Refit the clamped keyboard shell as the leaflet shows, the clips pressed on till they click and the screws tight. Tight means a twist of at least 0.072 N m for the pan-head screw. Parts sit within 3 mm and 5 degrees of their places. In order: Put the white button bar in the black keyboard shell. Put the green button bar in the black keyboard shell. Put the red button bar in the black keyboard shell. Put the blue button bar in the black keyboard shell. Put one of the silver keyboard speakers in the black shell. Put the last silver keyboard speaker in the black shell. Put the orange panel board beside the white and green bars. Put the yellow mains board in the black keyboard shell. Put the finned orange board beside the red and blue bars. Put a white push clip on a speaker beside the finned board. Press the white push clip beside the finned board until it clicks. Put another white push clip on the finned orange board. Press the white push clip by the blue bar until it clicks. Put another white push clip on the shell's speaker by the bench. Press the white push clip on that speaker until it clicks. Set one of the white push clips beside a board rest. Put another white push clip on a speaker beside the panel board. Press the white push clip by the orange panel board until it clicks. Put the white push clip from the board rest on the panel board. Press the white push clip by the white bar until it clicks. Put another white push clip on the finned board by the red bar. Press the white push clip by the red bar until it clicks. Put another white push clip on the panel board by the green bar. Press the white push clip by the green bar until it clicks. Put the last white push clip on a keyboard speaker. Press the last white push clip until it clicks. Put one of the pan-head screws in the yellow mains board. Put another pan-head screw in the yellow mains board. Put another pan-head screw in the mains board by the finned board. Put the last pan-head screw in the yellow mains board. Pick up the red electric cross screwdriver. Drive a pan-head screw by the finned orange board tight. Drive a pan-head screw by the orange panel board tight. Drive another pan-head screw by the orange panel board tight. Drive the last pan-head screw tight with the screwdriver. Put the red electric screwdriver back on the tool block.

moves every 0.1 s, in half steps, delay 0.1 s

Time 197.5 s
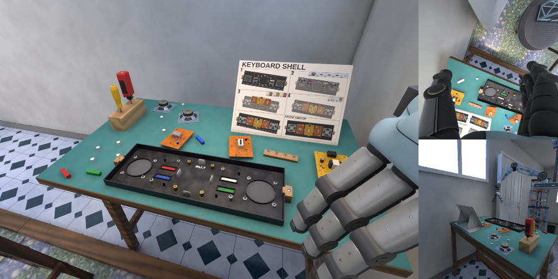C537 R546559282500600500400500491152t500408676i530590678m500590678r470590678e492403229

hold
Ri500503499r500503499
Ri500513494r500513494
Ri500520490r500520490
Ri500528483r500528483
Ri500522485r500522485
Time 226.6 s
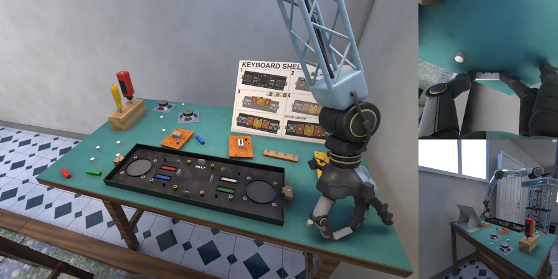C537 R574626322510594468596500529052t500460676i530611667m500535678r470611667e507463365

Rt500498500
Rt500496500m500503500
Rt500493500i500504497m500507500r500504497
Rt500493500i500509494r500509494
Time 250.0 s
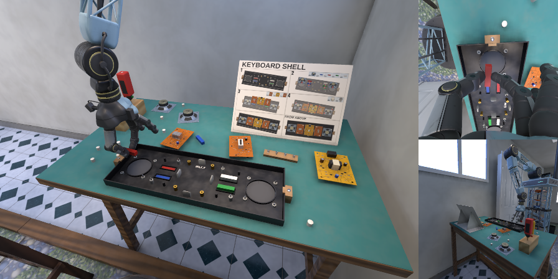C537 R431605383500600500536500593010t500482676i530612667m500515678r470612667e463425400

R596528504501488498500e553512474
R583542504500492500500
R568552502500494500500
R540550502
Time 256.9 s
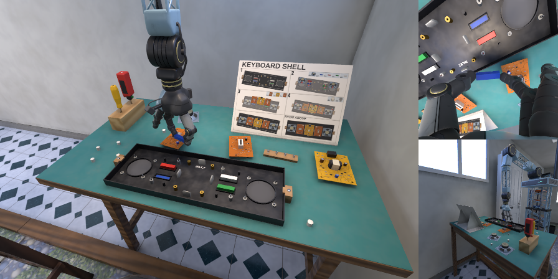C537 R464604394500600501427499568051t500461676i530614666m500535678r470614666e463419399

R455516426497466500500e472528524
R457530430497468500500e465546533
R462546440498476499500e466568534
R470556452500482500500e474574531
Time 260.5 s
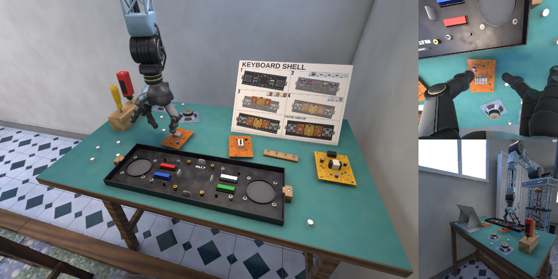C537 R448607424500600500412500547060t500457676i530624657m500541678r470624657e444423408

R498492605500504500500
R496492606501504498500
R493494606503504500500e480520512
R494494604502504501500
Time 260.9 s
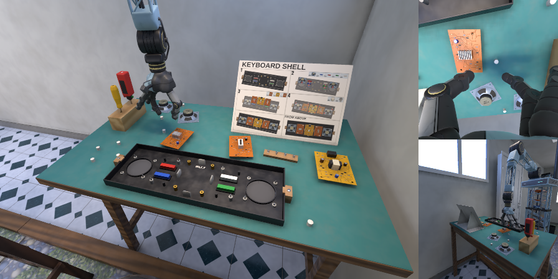C537 R447605447500600500413500550060t500457676i530624657m500541678r470624657e441426410

R491494604500504500500
R486496605501504498500
R478498604503504500500
R474498600503504500500
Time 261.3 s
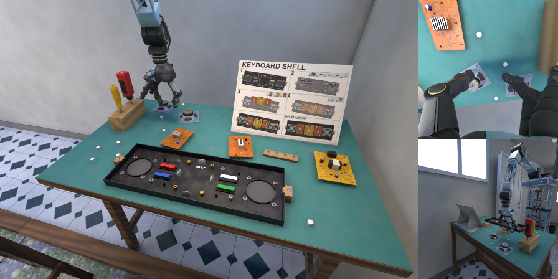C537 R443604470500600500415500552060t500457676i530624657m500541678r470624657e437434413

R470500599501504498500
R461504597
R453512594502502501500
R456524581
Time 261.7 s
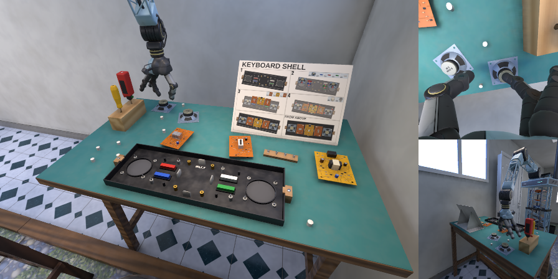C537 R435605491500600499416500554060t500457676i530624657m500541678r470624657e429448417

R466534566
R480540540
R490540518
R499524504
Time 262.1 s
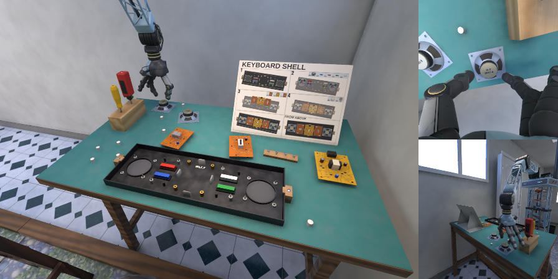C537 R430613501499600499416500555060t500457676i530624657m500541678r470624657e424464418

hold
hold
R500502497
hold
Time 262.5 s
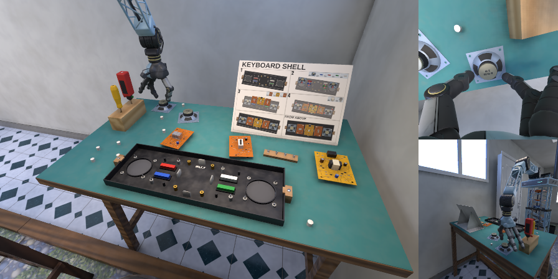C537 R430614501499600500416500555060t500457676i530624657m500541678r470624657e424465418

hold
hold
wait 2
R503510500
R503520500
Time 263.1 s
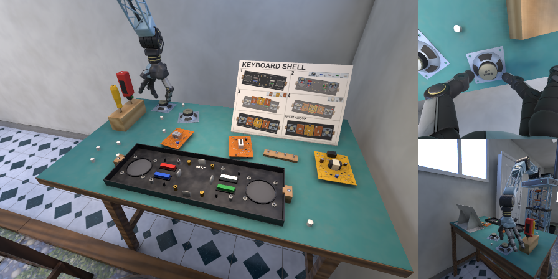C537 R430615501499600500416499555060t500457676i530624657m500541678r470624657e424465418

R501528498
R502526501501500498500
R500524500
R500518500t500502500m500498500
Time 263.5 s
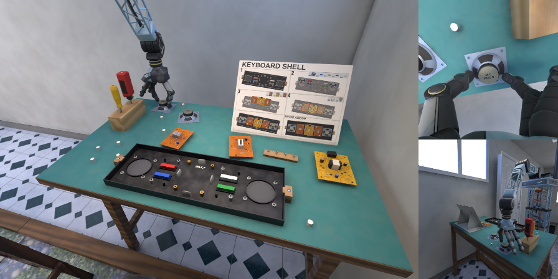C537 R430620501500600500416500555060t500457676i530624657m500541678r470624657e424472417

R500510500t500505500m500495500
hold
Rt500505500m500495500
R500500500t500505500m500495500
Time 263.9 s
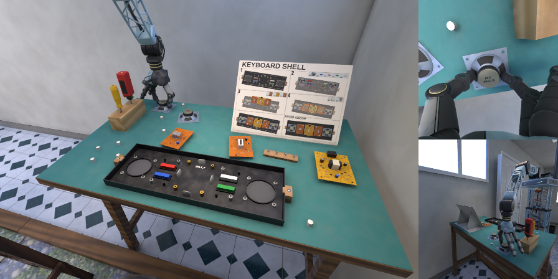C537 R430622501500600500416500555052t500461676i530624657m500537678r470624657e424473417

Rt500505500m500495500
Rt500505500m500495500
Rt500502499m500496499
Rt500505499i500496503m500491498r500496503
Rt500506498i500493506m500490497r500493506
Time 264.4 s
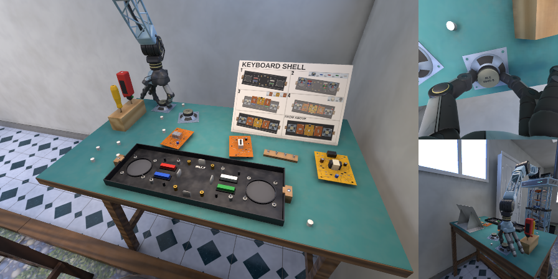C537 R430622501500600501416500555046t500464676i530623658m500534678r470623658e424473417

Rt500508498i500492506m500488497r500492506
R501498498i500493506r500493506
R501480498t500508498i500492506m500488497r500492506
R501456496t500509498i500492505m500487497r500492505
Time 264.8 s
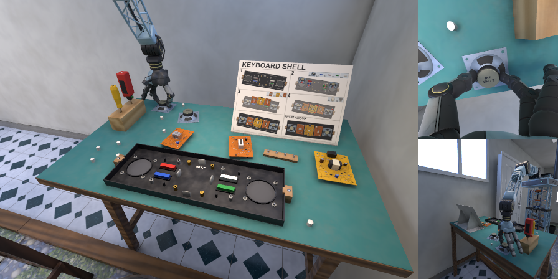C537 R430621501500600500416500555044t500465676i530614665m500533678r470614665e424471417

R508432481i500494504m500486497r500494504
R516422462t500510498i500494504m500484496r500494504
R526428441t500511497i500494504m500483495r500494504
R530440421t500512497i500494503m500482495r500494503
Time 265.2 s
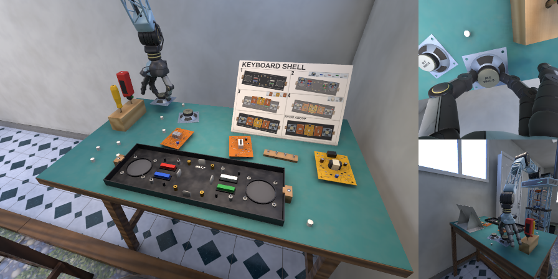C537 R433606493500600501416500555044t500465676i530606671m500533678r470606671e427449417

R524454405i500496502m500481494r500496502
R517466398497498500500t500513497i500496502m500479494r500495502
R507478394t500514496i500495503m500478493r500495503
R500484393i500494503r500494503
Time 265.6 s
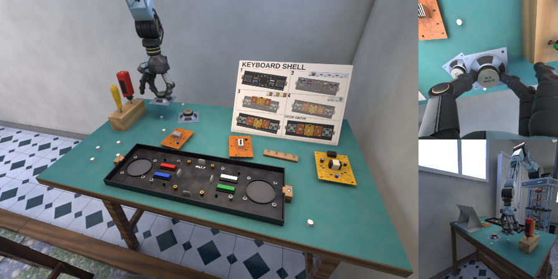C537 R437599472500600501416500554043t500466676i530601674m500533678r470600674e432429413

R496490392
R494492391
R491494391i500498501r500498501
R488498392497498500500
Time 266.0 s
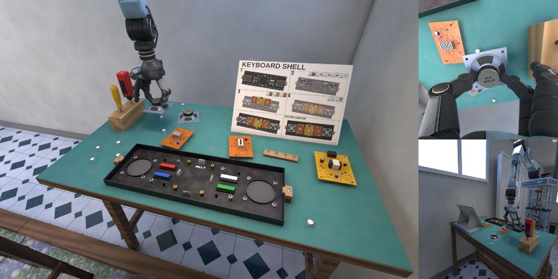C537 R436597448500600501416500554043t500466675i530596676m500533678r470596676e432418410

R487500393
R487500393
R487502393
R487504393
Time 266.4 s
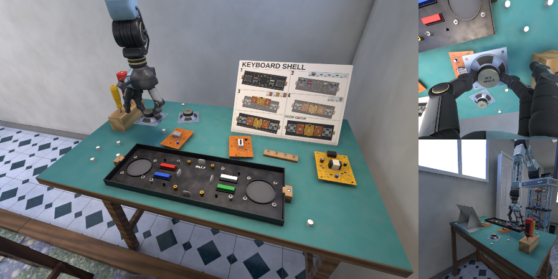C537 R433597424500600500415500553043t500466675i530595676m500533678r470595676e431413409

R487506393500498500500
R486508392
R484516394497498500500e492520509
R485524399e497534513
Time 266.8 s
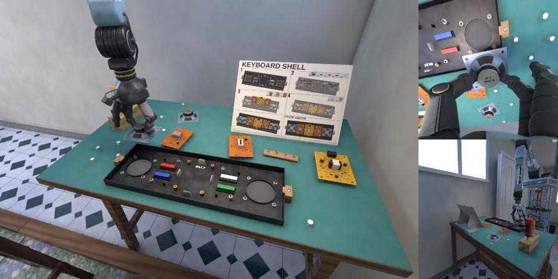C537 R430600401500600501415500552043t500466675i530595676m500533678r470595676e428415410

R487538412
R491550430
R493552458
R497546485
